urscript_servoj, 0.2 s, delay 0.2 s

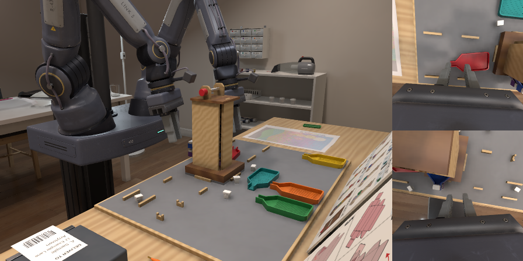R joints -21 24 5 131 -52 29 57, 357 -91 110, 23 5 -97, 22 -98 0, 22. L joints -28 32 -16 120 -33 25 40, 422 131 91, 21 -1 -98, -3 -100 0, 29. Torso joints 535. Base. Camera 853 -721 354, -54 80 -28, 83 56 -1
servoj([-0.3641, 0.4272, 0.0818, 2.2887, -0.9150, 0.5104, 1.0013]) # right
rq_move(205) # right
servoj([-0.4840, 0.5552, -0.2822, 2.0965, -0.5683, 0.4440, 0.6949]) # left
rq_move(189) # left
set_torso([0.535])
set_base([0.000, 0.000, 0.0000])

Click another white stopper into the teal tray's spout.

servoj([-0.0806, 0.3760, 0.1740, 2.3083, -0.8486, 0.4406, 0.4480]) # right
set_base([0.000, 0.000, -0.0001])
